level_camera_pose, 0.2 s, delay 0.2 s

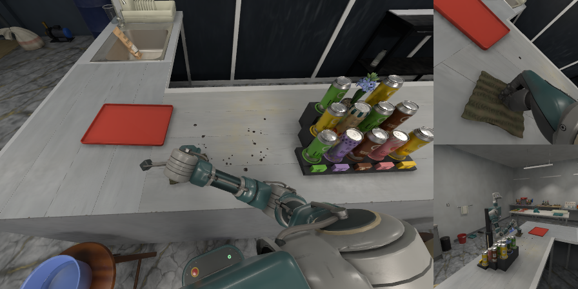R -113 573 310, 0 100 0, -4 0 100, 0, tips 15 48 122, 24 46 124, 4 43 122, -11 43 56, -22 41 52. Base. Head -20 54. Camera 591, 0 81 58, 100 0 0
R472643328500600500496500600000t500500500i500500500m500500500r500500500l500500500 B500500500 E500500

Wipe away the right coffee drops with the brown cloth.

R485644344500600500496500600000t502513494i497492496m500496497r500500499l500500499
